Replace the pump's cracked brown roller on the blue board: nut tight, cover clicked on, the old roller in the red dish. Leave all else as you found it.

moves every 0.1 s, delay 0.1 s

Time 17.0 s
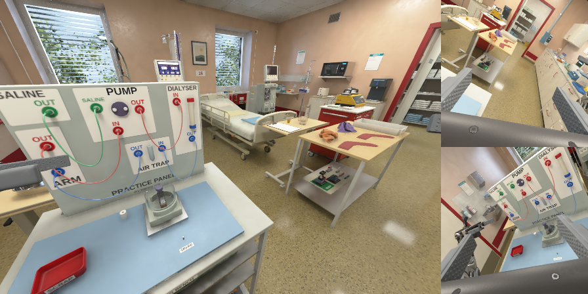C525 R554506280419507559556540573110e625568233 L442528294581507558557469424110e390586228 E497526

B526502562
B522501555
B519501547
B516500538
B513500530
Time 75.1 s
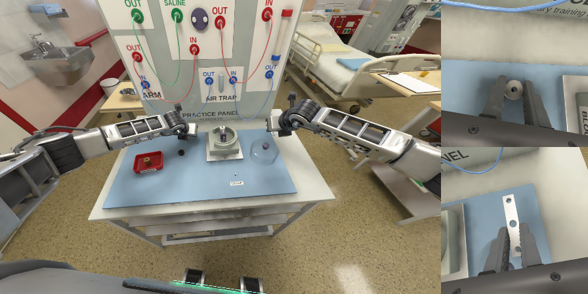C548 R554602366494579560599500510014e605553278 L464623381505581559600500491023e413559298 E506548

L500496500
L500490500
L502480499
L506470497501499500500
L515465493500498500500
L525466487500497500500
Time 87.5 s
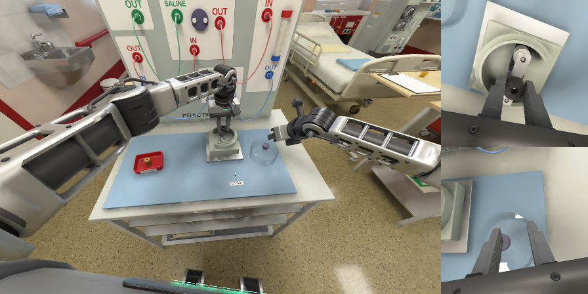C548 R554602356484579559596500527033e612552271 L504602366500600500400500491024e458541311 E506548

L499501503501555500500
L499501503501534500500
L499501503500512500500
hold
hold
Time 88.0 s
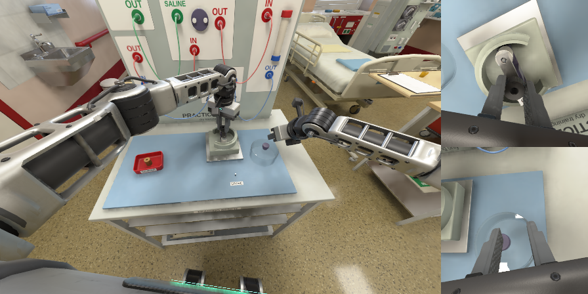C548 R554602356484579559596500527033e612552271 L504602366500600500415500553024e458540311 E506548

L499501503500500500511
hold
hold
hold
L501499499500496500500
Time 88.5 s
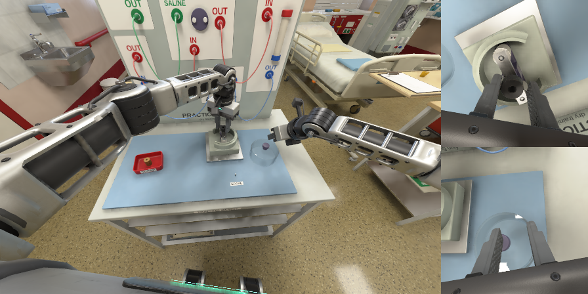C548 R554603356484579559596500527033e612552271 L503603367500600500415500553035e458540311 E506548

L501499499500476500500
L501499499501455500500
L500499500501445500500
L500500500500444500500
L500501500500444500500e502505499
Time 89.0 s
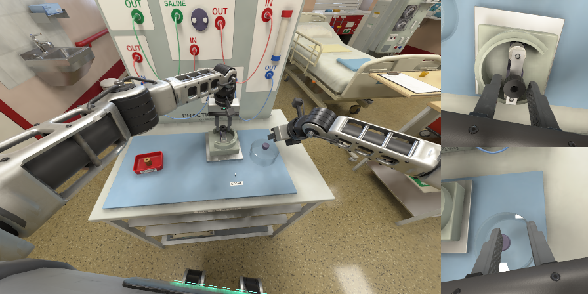C548 R554603356484579559596500527033e612552271 L504602366500600500401500490035e458540311 E506548

L500501500500444500500
L500500500500443500500
L500499500500443500500
L500500500500444500500
L500500500500444500500
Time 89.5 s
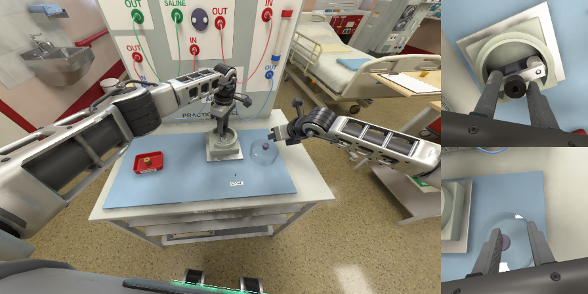C548 R554602356484579559596500527033e612552271 L504602366499600500460499408035e458542311 E506548

L500500500500444500500
L500500500501444500500
L500500500501443500500
L500500500500443500500
L500500500500444500500
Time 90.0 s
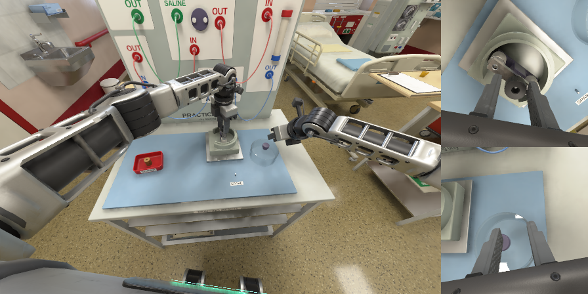C548 R554602356484579559596500527033e612552271 L504602366500600500560500420035e458542311 E506548

L501500500500444500500
L500500500500443500500
L500501499500443500500
L500500500500444500500
L500500500500444500500e501505499
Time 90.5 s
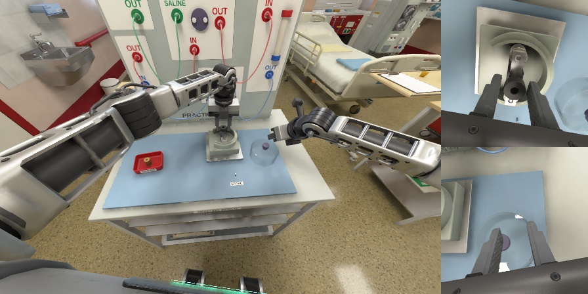C548 R554602356484579559596500527033e612552271 L504602366500600500599500513035e458543310 E506548

L500500500500444500500
L500500500500444500500
L500500500500443500500
L500500500500443500500
L500500500500444500500
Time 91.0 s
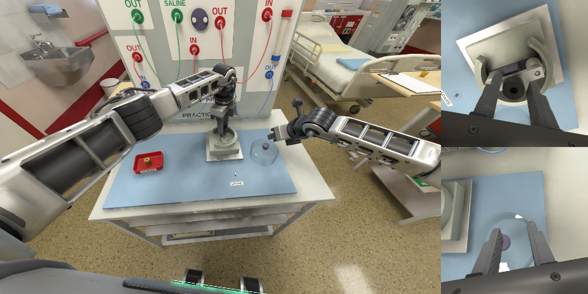C548 R554602356484579559596500527033e612552271 L504602366500600500537500593035e458545310 E506548

L500500500500448500500
L500500500500467500500
L500500500500488500500
hold
hold
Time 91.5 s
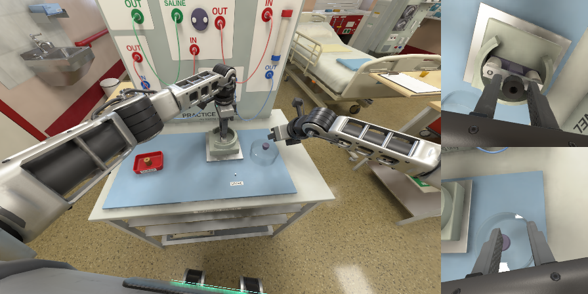C548 R554602356484579559596500527033e612552271 L504602366500600500477500597035e458546310 E506548

L500500500500500500465
hold
hold
hold
L500500501500504500500
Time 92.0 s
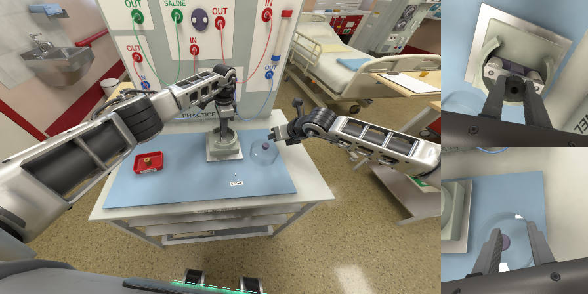C548 R554602356484579559596500527033e612552271 L504602366500600500477500597024e458546310 E506548

L500500501500524500500
L500501501500545500500
L500501501500554500500
L500501501500556500500
L500501501500557500500
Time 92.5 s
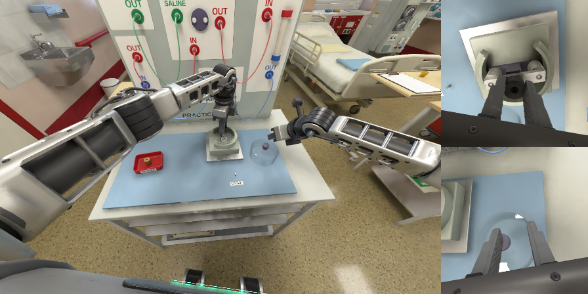C548 R554602356484579559596500527033e612552271 L504602366500600500541500591024e458545310 E506548

L500501501500557500500
L500501501500557500500
L500501501500557500500
L500501501500557500500
L500501501500557500500
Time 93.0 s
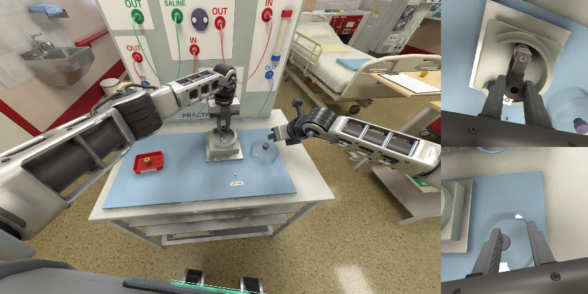C548 R554602356484579559596500527033e612552271 L504602366500600500600500509024e458543311 E506548

L500501501500557500500
L499501501500557500500
L499501501500556500500
L499501501500556500500
L499501501500557500500
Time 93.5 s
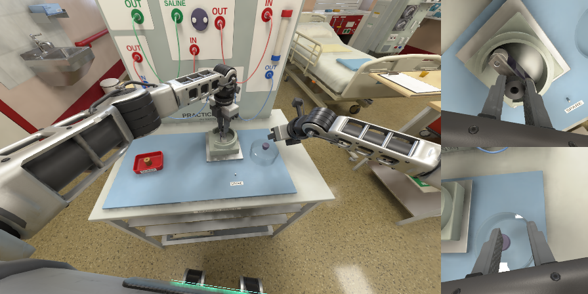C548 R554602356484579559596500527033e612552271 L504602366500600500558500418024e458542311 E506548

L499501501500557500500
L499501501500557500500
L499501501500556500500
L499501501500556500500
L499501501500557500500
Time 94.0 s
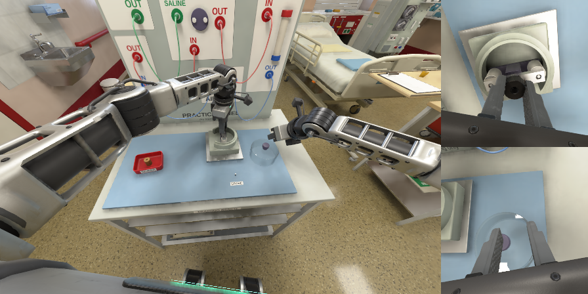C548 R554602356484579559596500527033e612552271 L504602366500600500457500410024e458541311 E506548

L499501501500557500500e501502500
L499501501500556500500
L499501501500556500500
L499501501500556500500
L499501501500556500500
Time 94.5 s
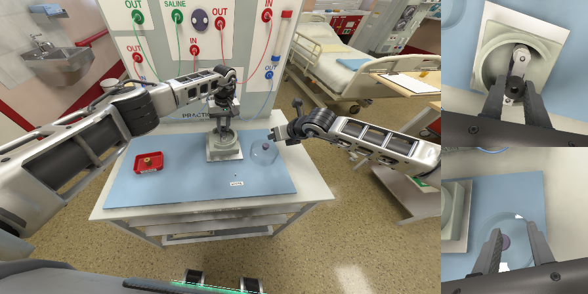C548 R554603356484579559596500527033e612552271 L504603366500600500400500493024e457542311 E506548

L500501501500553500500
L500501501500533500500
L500501501500512500500
hold
hold
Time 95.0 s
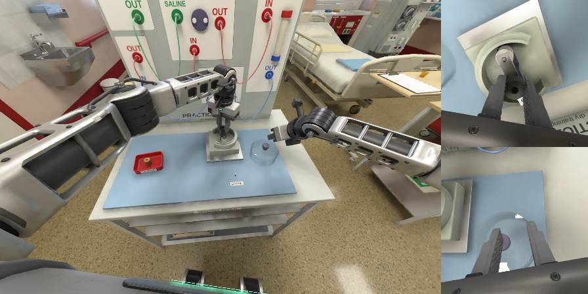C548 R554603356484579559596500527033e612552271 L504603366500600500415500552024e457541311 E506548

L499501501500499500511
hold
hold
hold
L501500499500496500500
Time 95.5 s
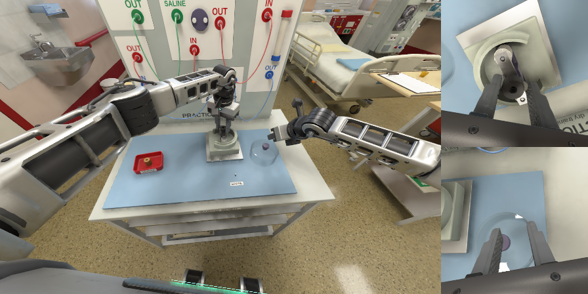C548 R554603356484579559596500527033e612552271 L503603366500600500414500552035e457541311 E506548

L501500500500477500500
L500499500500456500500
L500499500500445500500
L500500500500443500500
L500501500500444500500
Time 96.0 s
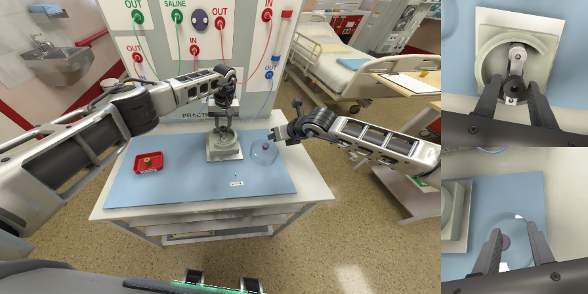C548 R554603356484579559596500527033e612552271 L504603366500600500401500488035e457541311 E506548

L500500500500444500500
L500500500500443500500
L500500500500443500500
L500500500500444500500
L500500500500444500500e501505499
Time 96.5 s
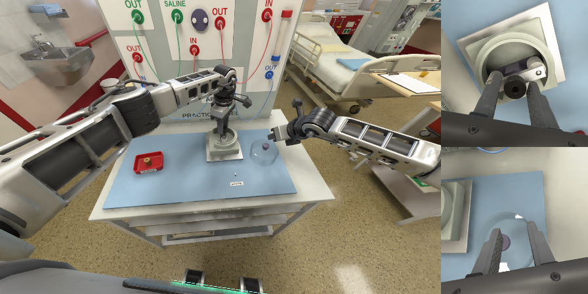C548 R554603356484579559596500527033e612552271 L504603366500600500461500408035e458542311 E506548

L500500500500444500500
L500500500500444500500
L500500500500444500500
L500500500500443500500
L500500500500443500500
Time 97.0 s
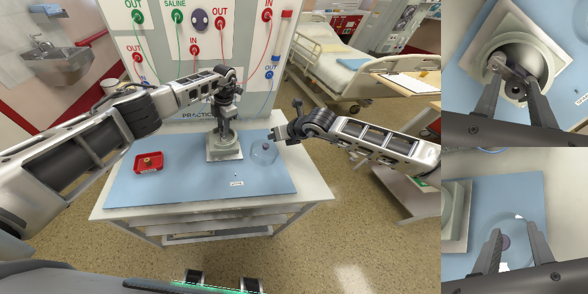C548 R554603356484579559596500527033e612552271 L504603366500600500561500421035e458543311 E506548

L500500500500444500500
L500500500500444500500
L500500500500444500500
L500500500500443500500
L500500500500443501500
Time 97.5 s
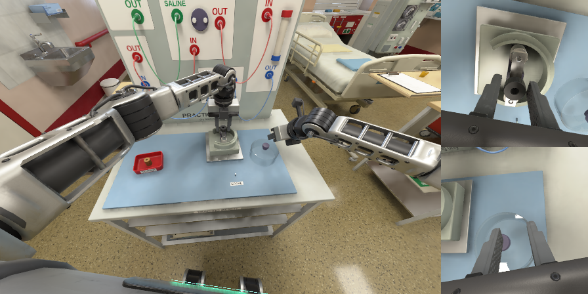C548 R554603356484579559596500527033e612552271 L504603366501600500599500514035e458544310 E506548

L500500500500444501500
L501500500500444500500
L500500500500444500500
L500500499500444500500
L500500499500443500500
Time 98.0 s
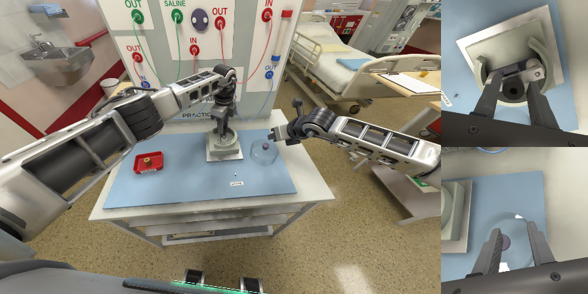C548 R554603356484579559596500527033e612552271 L504603366500600500536500593035e459545310 E506548

L500500500500447500500
L500500501500467500500
L500500500500488500500e501504499
hold
hold
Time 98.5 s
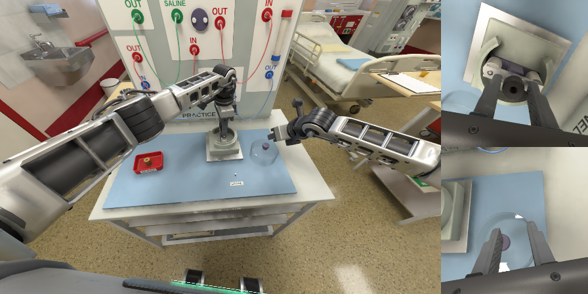C548 R554603356484579559596500527033e612552271 L504603366500600500475500597035e459546310 E506548

L500500500500501500465
hold
hold
hold
L500500501500504500500
L500500501500523500500
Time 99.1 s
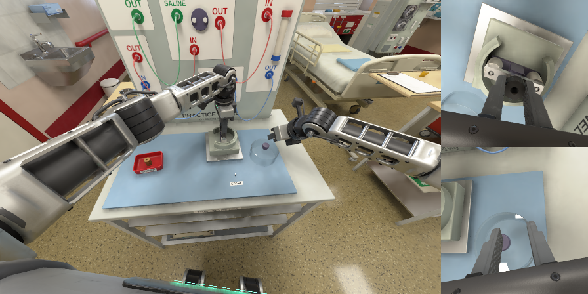C548 R554602356484579559596500527033e612552271 L504603366500600500476500597024e459546310 E506548

L500501501501544500500
L500501501500555500500
L500501501500557500500
L500501501500556500500
L500501501500556500500
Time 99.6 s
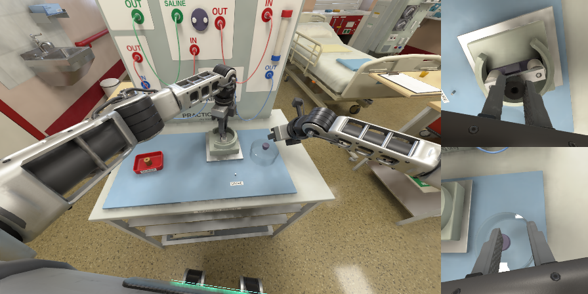C548 R554602356484579559596500527033e612552271 L504603366500600500550500587024e459545310 E506548

L500501501500557499500
L500501501500557500500
L500501501500556500500
L500501500500556499500
L500501500500557500500
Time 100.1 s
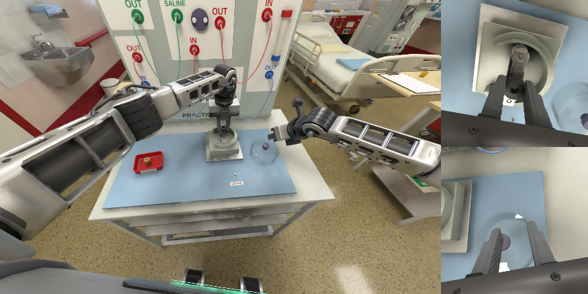C548 R554602356484579559596500527033e612552271 L504603366500600500600500500024e459544310 E506548

L499501500500557500500
L499501501500556500500
L499501501499556500500
L499501501500557500500
L499501501500557500500
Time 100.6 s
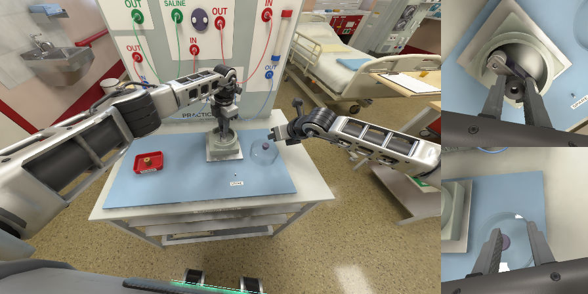C548 R554602356484579559596500527033e612552271 L504603366500600500549500413024e458542311 E506548

L499501501499556500500
L499501501500556500500
L499501501500556500500
L499501501500556500500
L499501501500557500500
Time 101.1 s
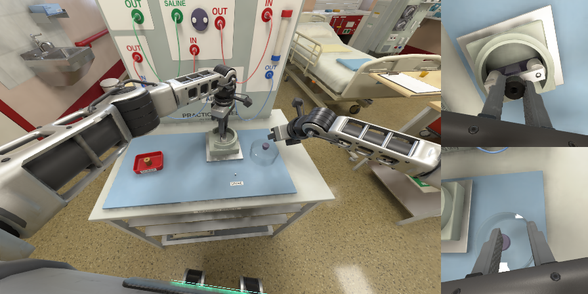C548 R554602356484579559596500527033e612552271 L504603366500600500448500415024e458542311 E506548

L499501501500557501500
L499501501500556500500
L499501501500556500500
L499501501500556500500
L499501501500553500500
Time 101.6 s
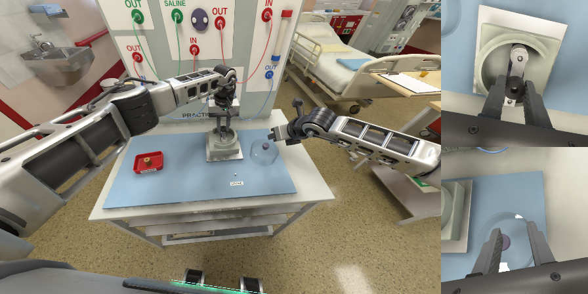C548 R554602356484579559596500527033e612552271 L504603366500600500400500503024e457541311 E506548

L500501501500533500500
L500501501500512500500
hold
hold
L500501501500499500511
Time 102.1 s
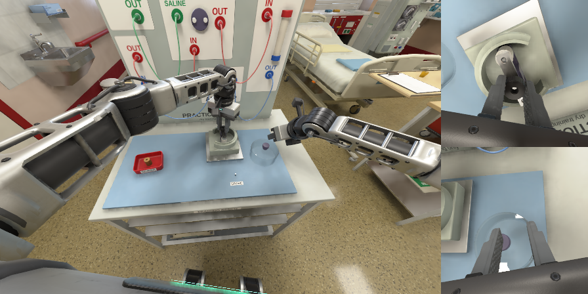C548 R554602356484579559596500527033e612552271 L504603366500600500415500552024e458540311 E506548

hold
hold
L500500500
L500500500500496500500
L500500500500477500500
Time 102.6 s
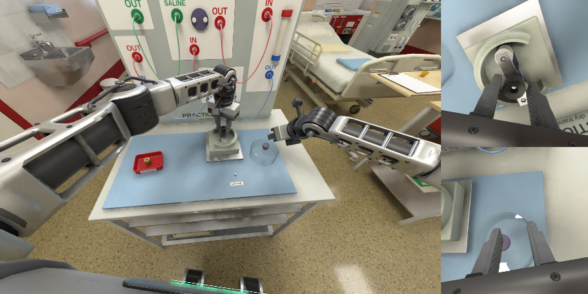C548 R554602356484579559596500527033e612552271 L504603366500600500414500551035e458540311 E506548

L500499500500456500500e499504499
L500499500500445500500
L500500500500443500500
L500500500500444500500
L500500500500444500500
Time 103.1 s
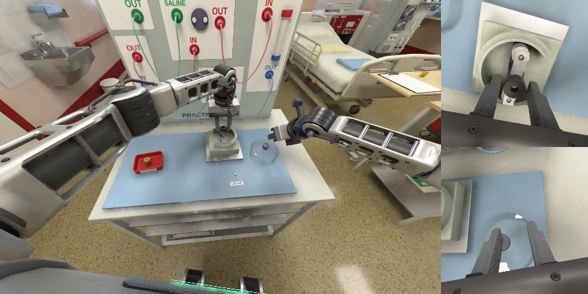C548 R554602356484579559596500527033e612552271 L504603366500600500403500478035e458541311 E506548

L500500500500443500500
L500500500500443500500
L500500500500444500500
L500500500500444500500
L500500500500444500500
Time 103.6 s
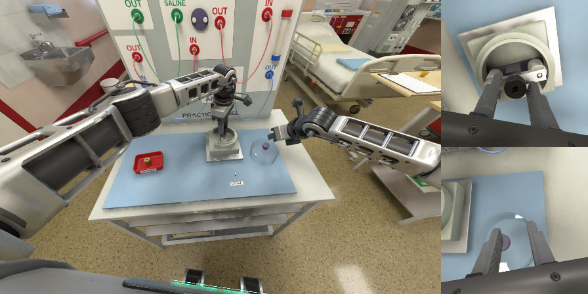C548 R554602356484579559596500527033e612552271 L504603366500600500471500404035e458542311 E506548

L500500500500444500500
L500500500500443500500
L500500499500443500500
L500500500500444500500
L500501500500444500500
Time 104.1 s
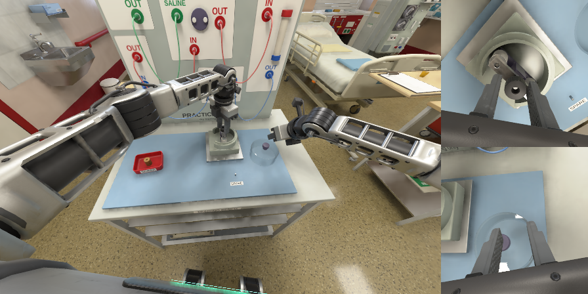C548 R554602356484579559596500527033e612552271 L504603366500600500570500428035e458543311 E506548

L500501500500444500500
L500500500500444500500e501505499
L500500500500443500500
L500500500500443500500
L500500500500444500500
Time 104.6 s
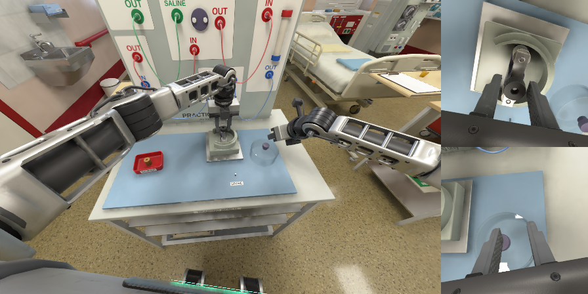C548 R554602356484579559596500527033e612552271 L504603366500600500597500525035e458544310 E506548

L500500500500444500500
L500500500500443500500
L500500500500443500500
L500500500500444500500
L500500500500448500500
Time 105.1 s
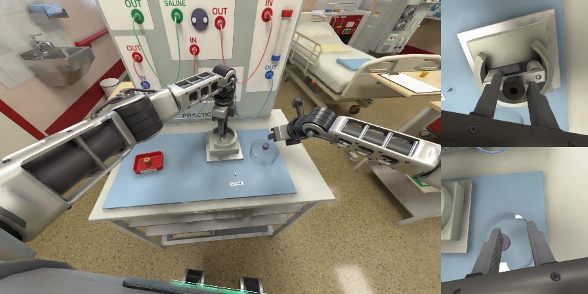C548 R554602356484579559596500527033e612552271 L504603366500600500525500597035e458545310 E506548

L501500500500467500500
hold
L500500500499498500500
hold
hold
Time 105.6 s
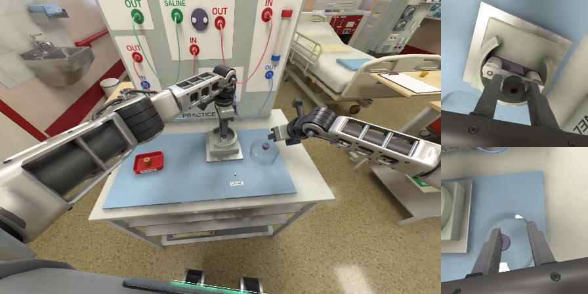C548 R554602356484579559596500527033e612552271 L504603366500600500475500597035e459546310 E506548

L500500500501501500465
hold
L499500501500500500500
hold
L499500501500503500500
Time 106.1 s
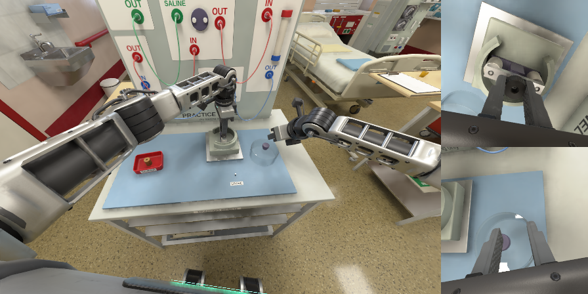C548 R554602356484579559596500527033e612552271 L504603366500600500476500597024e459546310 E506548

L499500501500523500500
L499501501500545500500
L499501501500555500500
L499501501500556500500
L499501501500557500500
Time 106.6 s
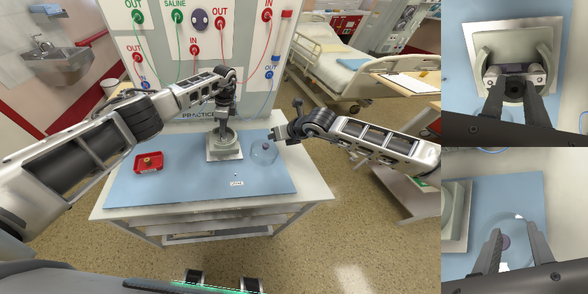C548 R554602356484579559596500527033e612552271 L504603366500600500530500595024e458545310 E506548

L499501501500557500500
L499501501500557500500
L499501501500557500500
L499501501500557500500
L499501501500557500500
